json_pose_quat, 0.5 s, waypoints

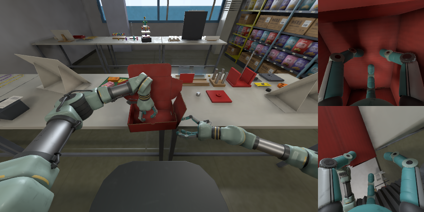R 448 -123 29, 40 86 -32, -72 7 -69, 73, tips 0 -48 147, 37 21 146, -37 22 146. L 546 74 15, 2 0 -100, 87 49 2, 43, tips 0 32 145, 25 -14 144, -25 -14 144. Base. Head 0 42. Camera 105 -2 507, 74 0 -68, 0 -100 0
{"right": {"position": [0.448, -0.123, 0.029], "rotation": [0.574, -0.676, 0.453, 0.093], "gripper": 0.073, "thumb": [0.000, -0.048, 0.147], "index": [0.037, 0.021, 0.146], "middle": [-0.037, 0.022, 0.146]}, "left": {"position": [0.546, 0.074, 0.015], "rotation": [0.008, 0.505, 0.863, 0.005], "gripper": 0.043, "thumb": [0.000, 0.032, 0.145], "index": [0.025, -0.014, 0.144], "middle": [-0.025, -0.014, 0.144]}, "base": [0.000, 0.000, 0.000], "head": [0.000, 0.742]}

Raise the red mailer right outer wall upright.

{"right": {"position": [0.463, -0.107, 0.047], "rotation": [0.609, -0.685, 0.397, 0.047], "gripper": 0.074, "thumb": [0.000, -0.047, 0.147], "index": [0.038, 0.021, 0.146], "middle": [-0.038, 0.022, 0.146]}, "left": {"position": [0.544, 0.074, 0.001], "rotation": [0.000, 0.507, 0.862, 0.001], "gripper": 0.053, "thumb": [0.000, 0.035, 0.146], "index": [0.030, -0.017, 0.146], "middle": [-0.029, -0.017, 0.146]}}
